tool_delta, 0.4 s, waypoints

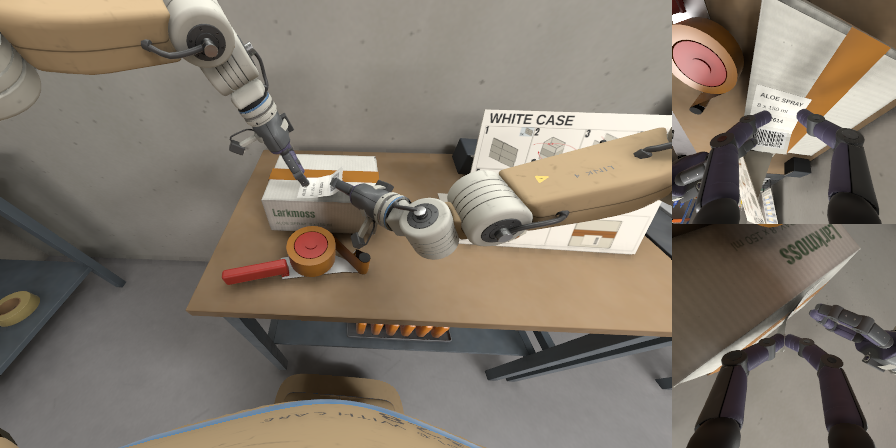R 10 314 389, -51 32 80, -72 -67 -19, 0, tips 0 -6 145, 0 7 146. L -77 307 423, 35 93 12, -33 0 94, 29, tips 0 23 146, 0 -22 147. Base. Head 4 48. Camera 454, 0 75 66, 100 0 0

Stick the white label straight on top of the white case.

R500500500t500504498i500494497 L505498525500500500501t500500500i500500500 B500500500
